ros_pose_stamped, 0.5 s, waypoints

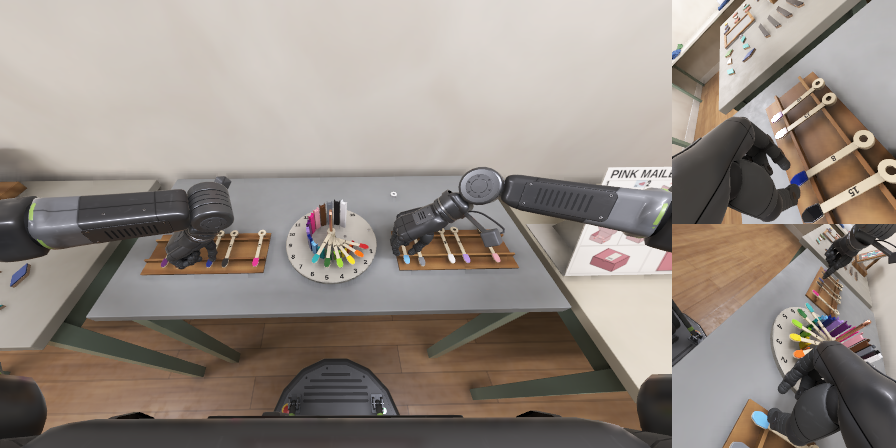R 387 -174 913, 0 1 -100, -6 100 1, 9, tips 15 30 124, 15 64 125, 6 43 74, -10 40 66, -22 39 60. L 380 330 900, 0 0 -100, 2 -100 0, 9, tips 15 -30 124, 15 -64 126, 7 -44 74, -9 -40 66, -22 -39 60. Base. Head 0 49. Camera 85 -1 1390, 64 0 -77, 0 -100 0
right_pose: {position: {x: 0.3873, y: -0.1740, z: 0.9135}, orientation: {x: 0.030, y: -1.000, z: -0.003, w: 0.000}}
right_gripper: {position: 0.0089}
right_thumb: {thumb_x: 0.0150, thumb_y: 0.0299, thumb_z: 0.1241}
right_index: {index_x: 0.0150, index_y: 0.0643, index_z: 0.1254}
right_middle: {middle_x: 0.0063, middle_y: 0.0431, middle_z: 0.0738}
right_ring: {ring_x: -0.0096, ring_y: 0.0397, ring_z: 0.0656}
right_little: {little_x: -0.0217, little_y: 0.0386, little_z: 0.0595}
left_pose: {position: {x: 0.3802, y: 0.3298, z: 0.9002}, orientation: {x: 1.000, y: 0.011, z: -0.001, w: 0.001}}
left_gripper: {position: 0.0086}
left_thumb: {thumb_x: 0.0148, thumb_y: -0.0301, thumb_z: 0.1241}
left_index: {index_x: 0.0151, index_y: -0.0638, index_z: 0.1256}
left_middle: {middle_x: 0.0066, middle_y: -0.0437, middle_z: 0.0736}
left_ring: {ring_x: -0.0095, ring_y: -0.0401, ring_z: 0.0656}
left_little: {little_x: -0.0215, little_y: -0.0385, little_z: 0.0595}
base: {forward: 0.0000, left: 0.0000, turn_left: 0.000}
head: {pan: -0.003, tilt: 0.849}

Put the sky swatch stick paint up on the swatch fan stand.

right_pose: {position: {x: 0.3887, y: -0.1903, z: 0.8991}, orientation: {x: 0.039, y: -0.999, z: 0.002, w: 0.001}}
right_gripper: {position: 0.0088}
right_thumb: {thumb_x: 0.0153, thumb_y: 0.0305, thumb_z: 0.1241}
right_index: {index_x: 0.0148, index_y: 0.0640, index_z: 0.1253}
right_middle: {middle_x: 0.0067, middle_y: 0.0432, middle_z: 0.0741}
right_ring: {ring_x: -0.0097, ring_y: 0.0399, ring_z: 0.0649}
right_little: {little_x: -0.0213, little_y: 0.0386, little_z: 0.0590}
left_pose: {position: {x: 0.3803, y: 0.3299, z: 0.8997}, orientation: {x: 1.000, y: 0.007, z: -0.001, w: 0.001}}
left_gripper: {position: 0.0095}
left_thumb: {thumb_x: 0.0149, thumb_y: -0.0297, thumb_z: 0.1241}
left_index: {index_x: 0.0149, index_y: -0.0636, index_z: 0.1255}
left_middle: {middle_x: 0.0066, middle_y: -0.0437, middle_z: 0.0738}
left_ring: {ring_x: -0.0096, ring_y: -0.0404, ring_z: 0.0649}
left_little: {little_x: -0.0214, little_y: -0.0384, little_z: 0.0595}
head: {pan: -0.002, tilt: 0.846}
